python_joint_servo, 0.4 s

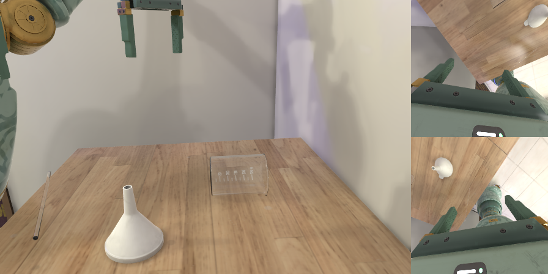R joints 127 7 -93 92 -98 109 -131, 410 34 245, 0 0 -100, 0 -100 0, 110. L joints 24 125 -4 124 156 -97 58, 328 390 245, 0 -2 -100, 5 -100 2, 110. Torso joints 290. Camera 852 -20 281, -66 68 -32, 73 68 -4
right.servo_j([2.212, 0.120, -1.624, 1.607, -1.704, 1.899, -2.279])
right.gripper.move(0.110)
left.servo_j([0.421, 2.184, -0.068, 2.171, 2.725, -1.698, 1.013])
left.gripper.move(0.110)
torso.move(0.290)

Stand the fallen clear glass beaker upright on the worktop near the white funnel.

right.servo_j([2.212, 0.121, -1.623, 1.609, -1.704, 1.899, -2.278])
left.servo_j([-0.062, 2.192, 0.136, 1.854, 2.706, -1.532, 1.018])
